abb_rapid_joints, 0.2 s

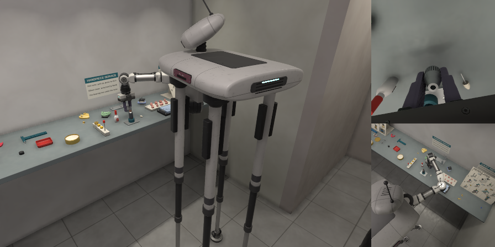R joints 24 97 -89 92 98 -91 -123, 745 211 910, -1 0 -100, 19 -98 0, 26. Torso joints 601. Base. Camera -812 691 1595, 76 -47 -45, -52 -85 1
MoveAbsJ [23.5,97.0,-89.3,91.7,97.7,-90.8,-122.6], vmax, fine, tool0;
g_MoveTo 26.1;
Set_torso [600.8];
Set_base [0.0,0.0,0.0];

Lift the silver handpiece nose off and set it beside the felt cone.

MoveAbsJ [23.3,93.4,-90.1,90.8,94.0,-89.9,-116.7], vmax, fine, tool0;
g_MoveTo 0.0;
Set_base [0.0,-0.2,0.0];
